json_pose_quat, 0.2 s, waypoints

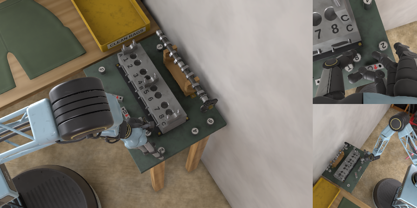R 658 -99 867, 49 -14 -86, -38 -92 -7, 44, tips 0 -36 178, 30 90 178, 0 31 178, -30 -25 119. Base. Camera 457 -496 2252, 20 34 -92, 85 -53 -1
{"arm": {"position": [0.658, -0.099, 0.867], "rotation": [0.019, 0.945, -0.194, 0.263], "gripper": 0.044, "thumb": [0.000, -0.036, 0.178], "index": [0.030, 0.090, 0.178], "middle": [0.000, 0.031, 0.178], "ring": [-0.030, -0.025, 0.119]}, "base": [0.000, 0.000, 0.000]}

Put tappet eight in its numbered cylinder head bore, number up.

{"arm": {"position": [0.657, -0.083, 0.885], "rotation": [0.032, 0.947, -0.185, 0.259], "thumb": [0.000, -0.035, 0.177], "middle": [0.000, 0.031, 0.179]}}
